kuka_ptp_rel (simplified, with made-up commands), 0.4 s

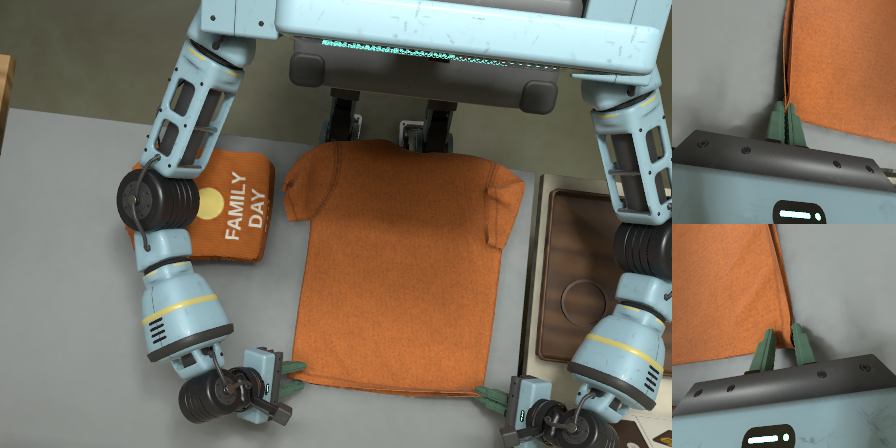R joints 93 25 -60 59 -85 83 -61, 616 -128 822, -12 57 -81, 99 0 -15, 25. L joints 91 32 -55 61 -84 87 -66, 610 198 825, -12 -58 -81, -99 1 14, 2. Torso joints 382. Base. Camera 476 -81 2002, -11 -1 -99, -12 99 0

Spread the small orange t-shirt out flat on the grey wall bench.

R: PTP_REL {A1 1.66, A2 1.87, A3 0.07, A4 3.34, A5 -0.36, A6 0.93, A7 4.56}
R: GRIP(27.6)
L: PTP_REL {A1 0.36, A2 -0.06, A3 -0.30, A4 0.39, A5 -0.54, A6 -0.09, A7 1.15}
L: GRIP(0.0)
